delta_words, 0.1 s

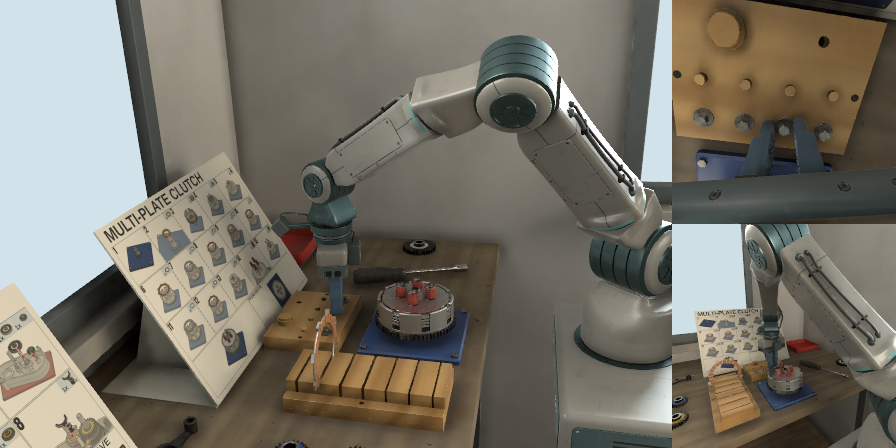R -28 542 1049, 1 100 0, 5 0 100, 18. Base. Camera 1402, -2 35 94, 100 6 0

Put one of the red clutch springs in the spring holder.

R right 3 up 16 near 2 cw 4 B500500500
